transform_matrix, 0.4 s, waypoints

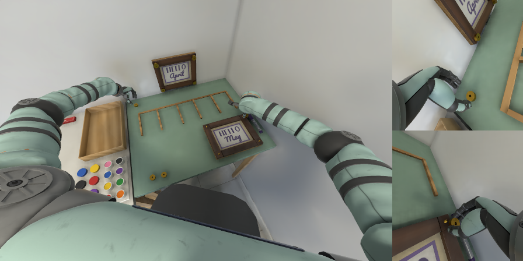R 606 -144 55, 0 0 -100, 88 -48 0, 17, tips 12 24 105, 18 53 105, 3 56 105. L 585 516 60, 0 0 -100, -100 -6 0, 42, tips 13 -12 104, 18 -67 106, 3 -67 105. Base. Head 12 53. Camera 101 17 616, 52 12 -84, 21 -98 -1
right matrix: 0.476 0.879 0.002 0.606 0.879 -0.476 0.000 -0.144 0.001 0.002 -1.000 0.055; gripper: 0.017; thumb: 0.012 0.024 0.105; index: 0.018 0.053 0.105; middle: 0.003 0.056 0.105
left matrix: 0.062 -0.998 0.003 0.585 -0.998 -0.062 0.000 0.516 0.001 -0.003 -1.000 0.060; gripper: 0.042; thumb: 0.013 -0.012 0.104; index: 0.018 -0.067 0.106; middle: 0.003 -0.067 0.105
base: 0.000 0.000 0.000
head: 0.211 0.932

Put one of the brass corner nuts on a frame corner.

right matrix: 0.475 0.880 0.002 0.615 0.880 -0.475 0.000 -0.133 0.001 0.002 -1.000 0.051; gripper: 0.003; thumb: 0.012 0.035 0.102; index: 0.017 0.048 0.104; middle: 0.004 0.051 0.103
left matrix: 0.062 -0.998 0.003 0.585 -0.998 -0.062 -0.001 0.516 0.001 -0.003 -1.000 0.060; gripper: 0.043; index: 0.018 -0.068 0.106; middle: 0.003 -0.066 0.105
